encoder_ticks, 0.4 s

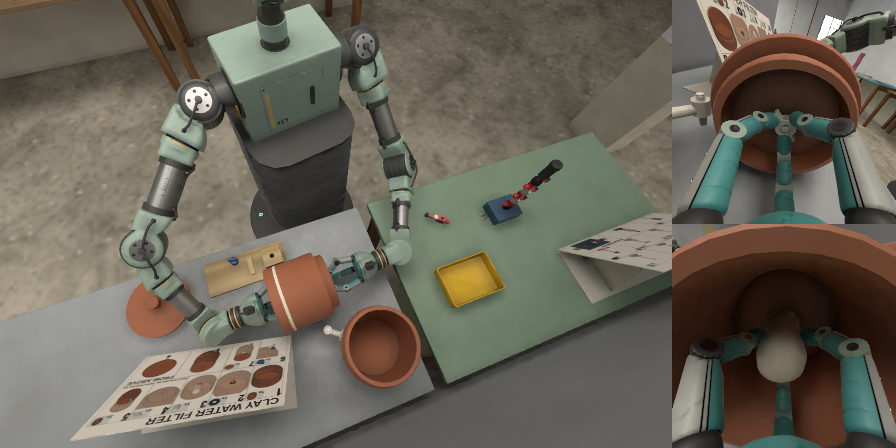R joints 57 52 -97 64 -18 88 152, 492 -226 98, 10 99 0, 78 -8 -62, 45, tips 0 -33 146, 27 14 146, -26 14 146. L joints 40 10 -48 63 -75 72 -158, 507 -120 100, -10 -99 -3, -70 5 71, 18, tips 0 16 146, 11 -8 147, -19 -11 145. Torso joints 331. Base. Camera 680 -217 1008, -33 21 -92, 48 88 3
2701,2639,941,2773,1848,3047,3782,45,0,-33,146,27,14,146,-26,14,146,2502,2164,1505,2761,1191,2866,254,18,0,16,146,11,-8,147,-19,-11,145,331,0,0,2048

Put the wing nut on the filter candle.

2699,2639,943,2774,1852,3048,3780,31,-1,-11,138,14,1,140,-7,-5,136,2501,2169,1505,2766,1190,2866,257,24,0,20,146,14,-10,147,-22,-12,145,331,0,0,2048
